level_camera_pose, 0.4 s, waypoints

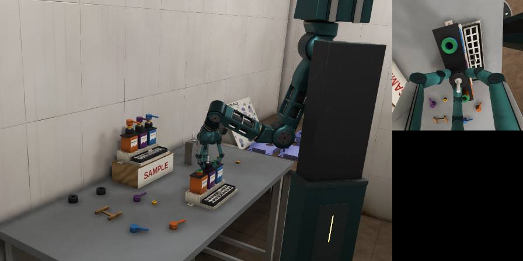R 79 563 1500, 0 100 0, 27 0 -96, 34, tips 0 -24 151, 23 13 152, -21 12 153. Base. Camera 702, 2 28 96, 100 -6 0
R520641625500600500527500404034t500500500i500500500m500500500 B500500500

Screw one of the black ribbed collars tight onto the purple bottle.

R520641625500600500593500463017t500506498i489494496m511493495
